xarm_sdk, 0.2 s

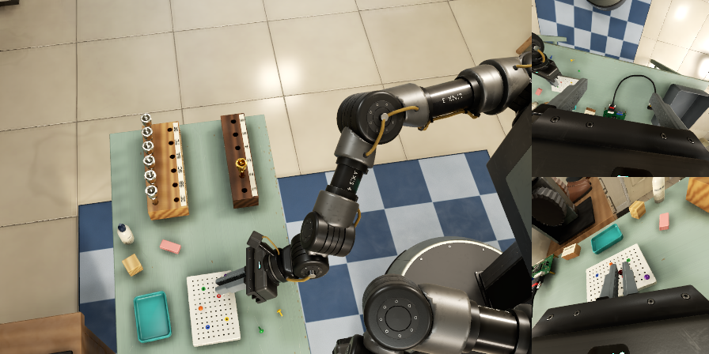R 760 0 56, 86 0 -51, -13 -96 -23, 9. L 590 285 318, 0 0 -100, 0 100 0, 110. Camera 741 378 1216, -9 -47 -88, -99 16 1
right.set_servo_cartesian([760.3, 0.3, 55.9, -155.9, -56.3, -28.2])
right.set_gripper_position(69)
left.set_servo_cartesian([590.5, 285.4, 318.2, -179.9, 0.3, 180.0])
left.set_gripper_position(850)

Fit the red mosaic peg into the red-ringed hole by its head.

right.set_servo_cartesian([765.6, 8.1, 43.9, -175.8, -61.6, -4.6])
right.set_gripper_position(63)
left.set_servo_cartesian([590.3, 285.3, 318.2, -179.9, 0.3, 180.0])
